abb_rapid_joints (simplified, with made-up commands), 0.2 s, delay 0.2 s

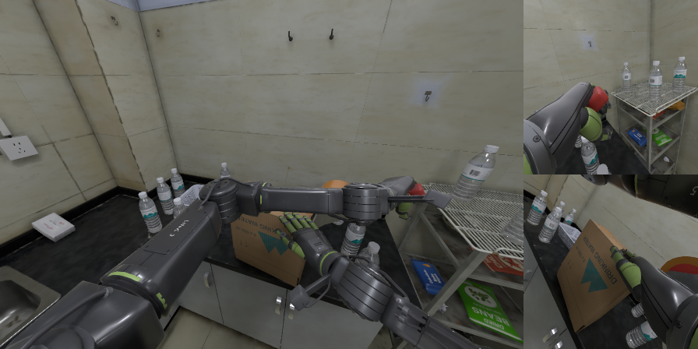R joints 59 19 -71 118 22 -61 47, 439 119 1038, 32 34 -89, 60 65 46, 30, tips 56 103 74, 27 143 97, 4 153 102, -18 145 97, -40 123 85. L joints 88 16 -81 94 -155 51 -81, 590 -133 1185, 37 -63 -69, -87 4 -50, 2, tips -3 -24 121, 20 -44 80, 11 -38 65, -8 -34 65, -19 -33 64. Torso joints 467. Base. Head 29 28. Camera 104 42 1464, 77 42 -47, 48 -88 0
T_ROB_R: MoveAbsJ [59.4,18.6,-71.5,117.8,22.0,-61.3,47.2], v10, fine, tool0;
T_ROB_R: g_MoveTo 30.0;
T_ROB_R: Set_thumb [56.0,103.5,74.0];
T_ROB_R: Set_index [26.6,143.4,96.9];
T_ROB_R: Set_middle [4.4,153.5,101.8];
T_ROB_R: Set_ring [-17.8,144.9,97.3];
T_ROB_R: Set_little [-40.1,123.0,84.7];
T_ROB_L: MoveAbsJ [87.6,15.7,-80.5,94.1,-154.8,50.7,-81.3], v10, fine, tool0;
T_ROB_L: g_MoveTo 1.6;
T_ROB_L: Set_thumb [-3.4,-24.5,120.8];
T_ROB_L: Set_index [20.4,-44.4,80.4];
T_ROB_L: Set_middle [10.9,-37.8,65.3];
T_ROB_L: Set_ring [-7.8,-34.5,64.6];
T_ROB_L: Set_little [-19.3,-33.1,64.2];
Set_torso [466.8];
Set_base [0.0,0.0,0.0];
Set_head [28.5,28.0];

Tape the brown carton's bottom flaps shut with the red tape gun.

T_ROB_R: MoveAbsJ [59.7,18.3,-71.8,116.8,23.8,-62.3,47.1], v40, fine, tool0;
T_ROB_R: g_MoveTo 14.9;
T_ROB_R: Set_thumb [56.1,103.5,73.9];
T_ROB_R: Set_index [27.0,143.0,97.3];
T_ROB_R: Set_middle [4.3,141.1,113.2];
T_ROB_R: Set_ring [-18.5,140.0,102.8];
T_ROB_R: Set_little [-40.1,122.8,85.0];
T_ROB_L: MoveAbsJ [86.8,20.9,-76.2,97.9,-154.6,48.4,-78.4], v150, fine, tool0;
T_ROB_L: g_MoveTo 1.0;
T_ROB_L: Set_thumb [-3.4,-26.0,120.7];
T_ROB_L: Set_index [20.0,-44.2,79.9];
T_ROB_L: Set_middle [11.5,-38.7,60.2];
T_ROB_L: Set_ring [-8.5,-35.5,57.3];
T_ROB_L: Set_little [-19.6,-33.7,58.3];
Set_head [28.4,28.0];
